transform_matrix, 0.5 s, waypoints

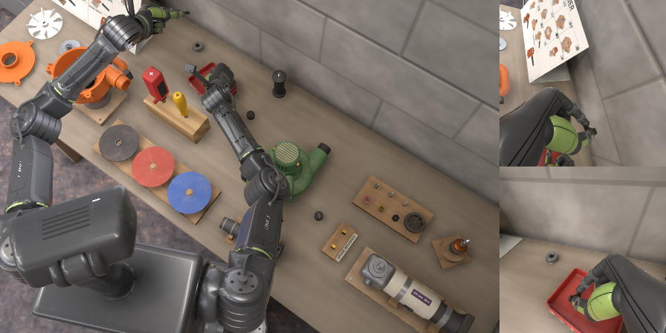R 689 47 50, 21 56 -80, 91 -41 -5, 0, tips 16 36 124, 17 57 126, 6 45 63, -10 43 56, -22 42 51. L 724 104 300, 54 -70 -47, -51 -72 48, 0, tips 17 -36 124, 17 -56 126, 6 -45 63, -10 -43 56, -22 -42 51. Base. Camera -42 -301 1363, 34 12 -93, 20 -98 -5
right matrix: 0.352 0.912 0.209 0.689 0.719 -0.406 0.563 0.047 0.599 -0.048 -0.799 0.050; gripper: 0.000; thumb: 0.016 0.036 0.124; index: 0.017 0.057 0.126; middle: 0.006 0.045 0.063; ring: -0.010 0.043 0.056; little: -0.022 0.042 0.051
left matrix: 0.676 -0.506 0.536 0.724 0.019 -0.715 -0.699 0.104 0.737 0.482 -0.474 0.300; gripper: 0.000; thumb: 0.017 -0.036 0.124; index: 0.017 -0.056 0.126; middle: 0.006 -0.045 0.063; ring: -0.010 -0.043 0.056; little: -0.022 -0.042 0.051
base: 0.000 0.000 0.000

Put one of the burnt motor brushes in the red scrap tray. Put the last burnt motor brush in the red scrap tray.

right matrix: 0.353 0.912 0.211 0.689 0.720 -0.408 0.561 0.045 0.598 -0.046 -0.800 0.034; thumb: 0.018 0.050 0.119; index: 0.019 0.042 0.120; middle: 0.006 0.045 0.062; ring: -0.011 0.043 0.056
left matrix: 0.681 -0.503 0.533 0.723 0.016 -0.717 -0.697 0.104 0.732 0.483 -0.480 0.300; thumb: 0.019 -0.051 0.119; index: 0.019 -0.041 0.120; middle: 0.006 -0.045 0.064
